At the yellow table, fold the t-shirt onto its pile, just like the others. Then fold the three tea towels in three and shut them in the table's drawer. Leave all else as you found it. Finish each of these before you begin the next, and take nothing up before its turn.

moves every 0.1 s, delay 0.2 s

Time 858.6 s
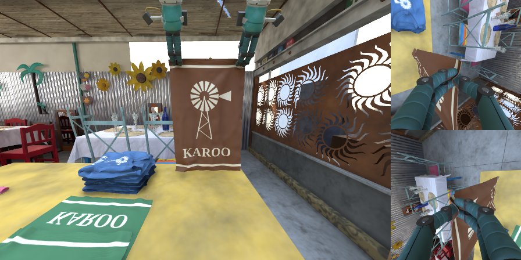C510 R541459377500574567500567426000t500496646i512505647m488504646e574426271 L482457376500574567500433574000t500503645i512495647m488495648e445427274 E500510

hold
hold
R500502500 L500502500
R500505500 L500505500
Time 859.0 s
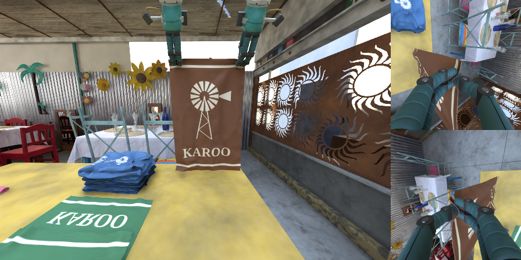C510 R541459377500574567500567426000t500496646i512505647m488504646e574426271 L482457376500574567500433574000t500503645i512495647m488495648e445427274 E500510

R500509500 L499508500
R500511499 L499511500
R500514498 L500514499
R500516497e505499498 L500516497
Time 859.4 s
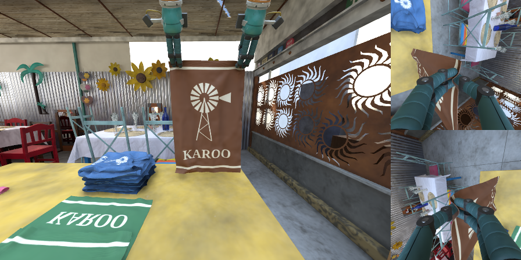C510 R541462376500574567500567426000t500496646i512505647m488504646e575426271 L482459376500574567500433574000t500503645i512495647m488495648e444427274 E500510

R500515493e506497496 L500515493499500500500
R500512489499499500500e508496495 L500512489
R500506486 L500507485499500500500
R500508483498500500500 L499508483498500500500
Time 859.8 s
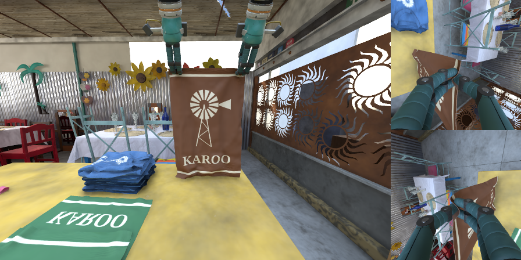C510 R541468373500574567500567426000t500496646i512505647m488504646e578425269 L482466373500575567500433575000t500503645i512495647m488495648e440425273 E500510

R500503483498500500500 L500503483498500500500
R500502482497500500500 L500502483497500500500
R500503482497500500500 L500503482497500500500e495490492
R500503482497500500500 L500502482497500500500
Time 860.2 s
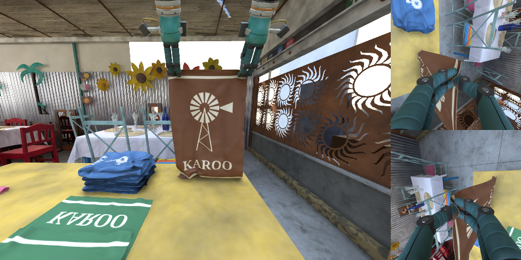C510 R541471366500577564500564423000t500496646i512505647m488504646e582422266 L482469366500577564500436577000t500503645i512495647m488495648e436422270 E500510

R500502483 L500501482497500500500
R500503483497500500500 L499504483497500500500
R500504483497500500500 L500504483498500500500
R500504483497500500500 L500505483498500500500
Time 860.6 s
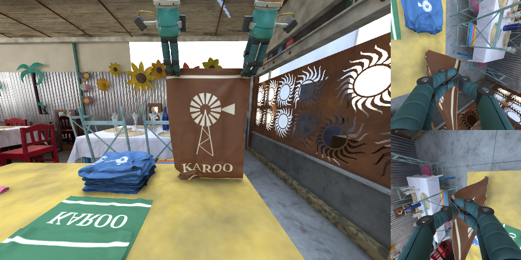C510 R541472358500579561500561421000t500496646i512505647m488504646e586420263 L482470358500579561500439579000t500503645i512495647m488495648e433418267 E500510

R500506483497500500500 L500505483497500500500
R500507483497500500500 L500506484497500500500
R500507484 L500507484497500500500
R500507485498500500500 L500508484497500500500
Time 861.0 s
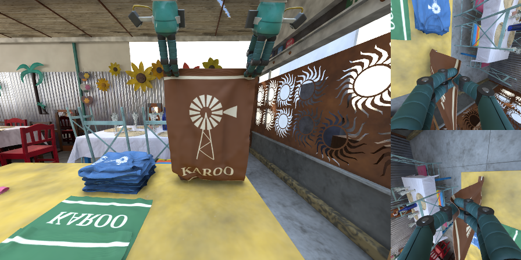C510 R541475351500581558500558419000t500496646i512505647m488504646e589419260 L482472351500581558500442581000t500503645i512495647m488495648e431415264 E500510

R500509485497500500500e503496494 L500508485497500500500
R500510485497500500500 L500509485497500500500
R500510486497500500500 L499510486
R500511487497500500500 L500511487498500500500
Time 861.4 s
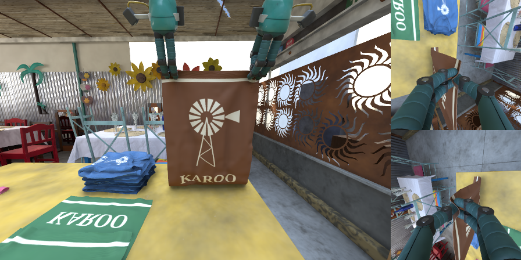C510 R541478345500583556500556417000t500496646i512505647m488504646e591418257 L482476345500583555500445583000t500503646i512495647m488495648e428414263 E500510

R500510489497500500500 L500510489497500500500
R501508491 L500508491
R501506493499500500500 L500506493498500500500
R500505495499500500500 L500505495
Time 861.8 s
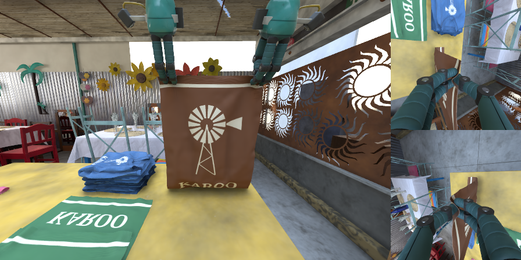C510 R541483339500585552500552415000t500496646i512505647m488504646e592418256 L482480339500585552500448585000t500503646i512495647m488495648e427414262 E500510

hold
hold
hold
hold
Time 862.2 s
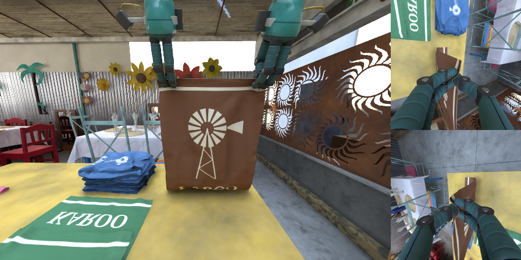C510 R541484338500586552500552414000t500496646i512505647m488504646e593418256 L482482338500586551500449586000t500503646i512495647m488495648e427414262 E500510

hold
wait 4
R500501497499500500500 L500501497
R500503493 L500503494
R500505490499500500500 L500504490499500500500e500496496
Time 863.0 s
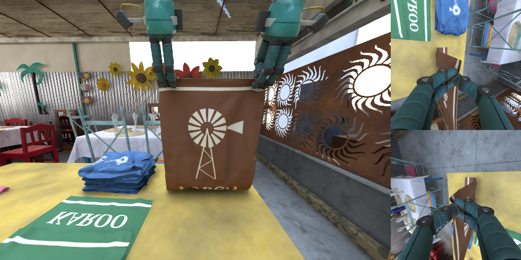C510 R541484337500586551500551414000t500496646i512505647m488504646e593418256 L482482337500586551500449586000t500503646i512495647m488495648e427413261 E500510

R500506487498500500500 L500506487498499500500e498495494
R501508484498500500500 L500508483497500500500e497497496
R500509481498500500500 L500509481497500500500e495496494
R500513479497500500500 L499512480497500500500e497497496
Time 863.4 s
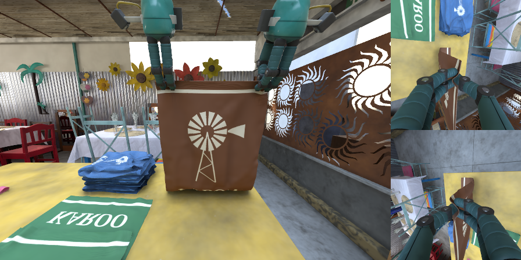C510 R541488331500587549500549413000t500496646i512505647m488504646e595417254 L482485331500587549500451587000t500503646i512495647m488495648e426412260 E500510

R500512480496500500500 L499512480497500500500
R501514480496500500500 L500514480496500500500
R500511481497500500500e502496494 L500511480497500500500
R500513480497500500500e501497496 L500513480497500500500
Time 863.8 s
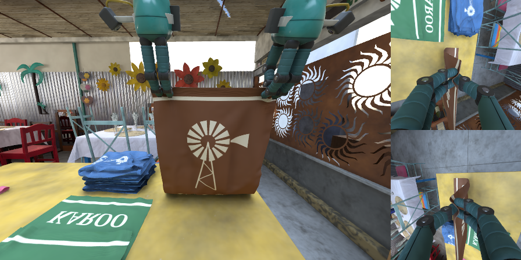C510 R541493322500589545500545411000t500496646i512505647m488504646e597417252 L482490322500589545500455589000t500503646i512495647m488495648e425410258 E500510

R500514480496500500500 L499513481496500500500
R500516481495500500500 L500515482495500500500
R500515483495500500500 L500515482495500500500
R500515483495500500500 L500516482495500500500
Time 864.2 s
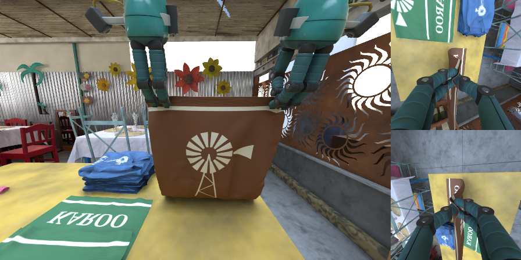C510 R541499314500592540500540408000t500496646i512505647m488504646e598417251 L482496314500592540500460592000t500503646i512495647m488495648e424410257 E500510

R500516482495500500500 L500516482495500500500
R500516483495500500500 L500516483495499500500
R500517484495500500500 L500516484494500500500
R500517484495500500500 L500516484494500500500
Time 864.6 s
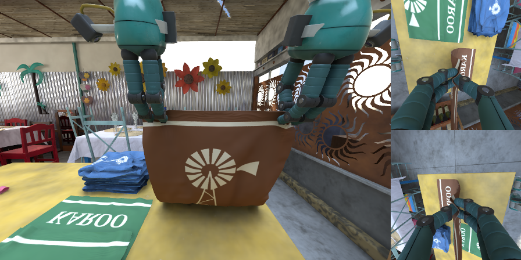C510 R541506306500594533500533406000t500496646i512505647m488504646e599419252 L482504306500594533500467594000t500503646i512495647m488495648e424411258 E500510

R500517484495500500500 L500517484495500500500
R500517484495500500500e499501503 L500517484495500500500
R501518484495500500500 L499518484495500500500
R500517484494500500500 L499517484495500500500
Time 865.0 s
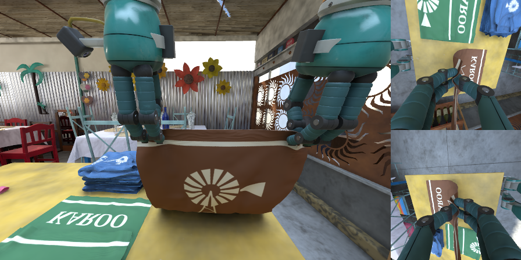C510 R541513300500596527500527404000t500496646i512505647m488504646e599420254 L482510300500596526500474596000t500503646i512495647m488495648e425413261 E500510

R500518484494500500500 L500517484494500500500e505505506
R500517485494500500500 L500517484493500500500e505505506
R501518485493500500500 L500518484493500500500
R500517485493500500500 L500517485494500500500
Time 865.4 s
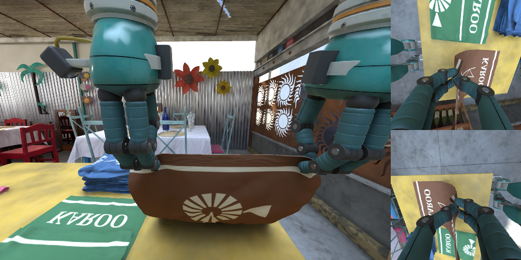C510 R541521292500598518500518402000t500496646i512505647m488504646e598422256 L482519292500599517500483599000t500503646i512495647m488495648e426415263 E500510

R500518485493500500500 L500518485493500500500
R500515488494500500500 L500515488494500500500
R500513490495500500500 L500512490495500500500
R500509493497500500500 L500509492497500500500
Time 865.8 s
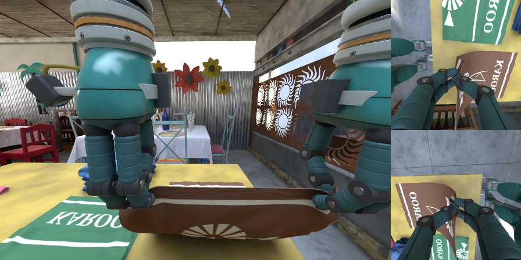C510 R541528286500600508500508400000t500496646i512505647m488504646e597425260 L482526286500600508500492600000t500503646i512495647m488495648e428419267 E500510

R500506495498500500500 L500507494498500500500
R500503497
hold
hold
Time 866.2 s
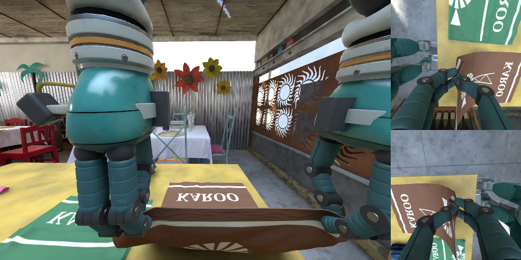C510 R541531284500600506500506400000t500496646i512505647m488504646e597426261 L482528284500600505500495600000t500503646i512495647m488495648e428420268 E500510

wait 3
R500500498499500500500 L500500497
R500500495 L500500494499500500500
R500500490499500500500 L499500491498500500500
R501500487498500500500 L499500488498500500500
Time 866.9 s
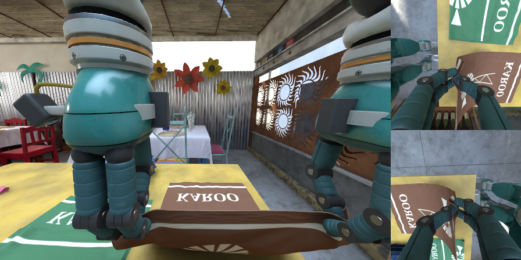C510 R541531282500600505500505400000t500496646i512505647m488504646e597426261 L482528282500600505500495600000t500503646i512495647m488495648e428420268 E500510

R500500486498500500500e499495497 L500500485498500500500
R500500485497500500500 L500501484497500500500
R500501485496500500500 L500501485495500500500
R501503486495500500500 L500502487494500500500
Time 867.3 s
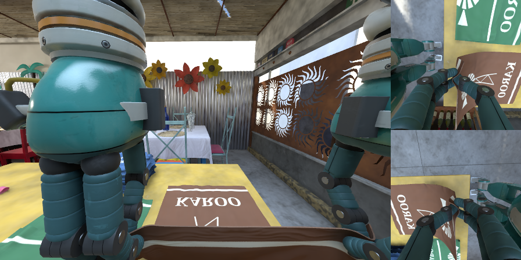C510 R541531277500600502500502400000t500496646i512505647m488504646e597425260 L482528276500600502500498600000t500503646i512495647m488495648e428419268 E500510

R500507495495500500500 L500507495495500500500
R500512504495500500500 L500512503496500500500
R500514508496500500500 L500514508497500500500
R500514508497500500500 L500514508497500500500
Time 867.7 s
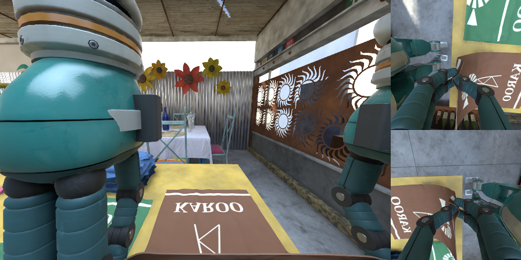C510 R541535274500600494500494400000t500496646i512505647m488504646e597428263 L482532274500600494500506600000t500503646i512495647m488495648e428423270 E500510

R500513507497500500500 L500513507497500500500
R500513507497500500500 L499514507497500500500
R500513508497500500500 L499513507497500500500
R500513507497500500500 L500513507497500500500
